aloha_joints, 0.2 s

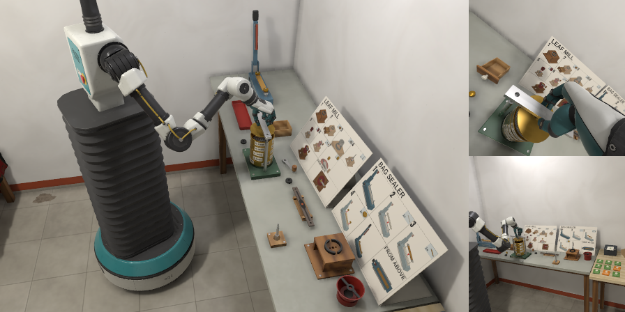R joints 15 33 108 16 -87 30, 491 -418 234, 1 -1 -100, 92 -40 2, 22, tips 15 27 124, 23 63 125, 6 64 126, -10 43 56, -22 42 51. Torso joints 429. Base. Camera -392 -1488 1215, 43 63 -65, 82 -57 0
[0.265, 0.573, 1.884, 0.286, -1.524, 0.517, 0.23, 0.015, 0.027, 0.124, 0.023, 0.063, 0.125, 0.006, 0.064, 0.126, -0.010, 0.043, 0.056, -0.022, 0.042, 0.051, 0.429, 0.000, 0.000, 0.000]

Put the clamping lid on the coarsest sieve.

[0.260, 0.570, 1.878, 0.283, -1.513, 0.515, 0.07, 0.015, 0.037, 0.122, 0.023, 0.057, 0.124, 0.006, 0.059, 0.123, -0.010, 0.043, 0.056, -0.022, 0.042, 0.051, 0.429, 0.000, 0.000, 0.000]
